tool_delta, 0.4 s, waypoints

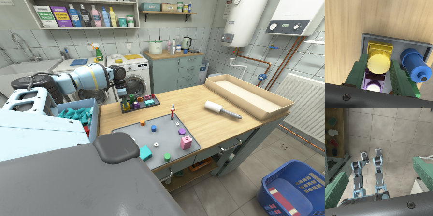R 327 128 -44, 0 100 0, 68 0 -73, 110. L -244 417 582, 1 100 0, -33 0 95, 38. Base. Head 47 38. Camera 470, 0 62 79, 100 0 0

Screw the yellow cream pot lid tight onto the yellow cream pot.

R500500500 L500500502500500573491 B500500500
